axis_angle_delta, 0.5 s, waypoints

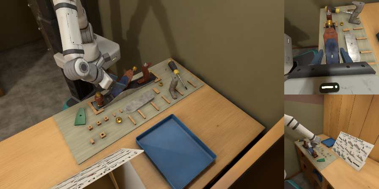R 464 -164 910, 22 67 -71, 95 -30 0, 57. Camera 894 -594 1510, -38 54 -75, 81 58 1

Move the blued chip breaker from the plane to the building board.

position: 0.3 1.2 -1.3; rotation: -0.39 -0.12 0.91 0.1
